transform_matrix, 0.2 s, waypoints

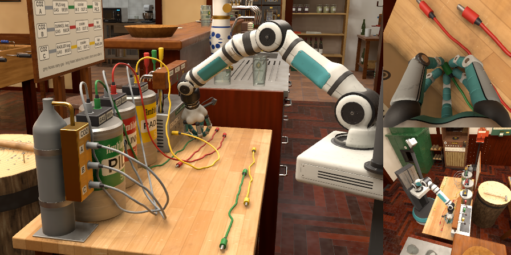R 726 -122 18, 7 -41 -91, -15 90 -42, 25, tips 0 -24 146, 19 -6 145, 11 16 145, -12 15 145, -18 -6 145. Base. Camera -281 1355 547, 56 -79 -27, -82 -58 0
matrix: -0.985 -0.154 0.071 0.726 -0.170 0.897 -0.409 -0.122 -0.001 -0.415 -0.910 0.018; gripper: 0.025; thumb: 0.000 -0.024 0.146; index: 0.019 -0.006 0.145; middle: 0.011 0.016 0.145; ring: -0.012 0.015 0.145; little: -0.018 -0.006 0.145
base: 0.000 0.000 0.000

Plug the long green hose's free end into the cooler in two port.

matrix: -0.977 -0.179 0.116 0.725 -0.214 0.813 -0.541 -0.120 0.002 -0.553 -0.833 0.018; thumb: 0.000 -0.022 0.146; index: 0.019 -0.007 0.146; middle: 0.011 0.016 0.146; ring: -0.011 0.016 0.146; little: -0.019 -0.007 0.146
